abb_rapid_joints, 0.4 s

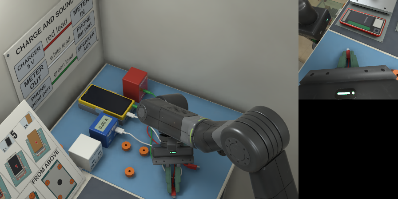R joints 32 44 71 23 99 -146, 448 -212 17, -23 61 -76, 93 36 0, 11. Torso joints 331. Camera 321 405 1089, 20 -63 -75, -95 -31 0
MoveAbsJ [32.2,43.7,70.9,23.5,99.3,-146.5], vmax, fine, tool0;
g_MoveTo 11.1;
Set_torso [331.4];

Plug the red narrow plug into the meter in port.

MoveAbsJ [34.8,40.0,70.3,28.8,98.7,-135.9], vmax, fine, tool0;
g_MoveTo 0.0;
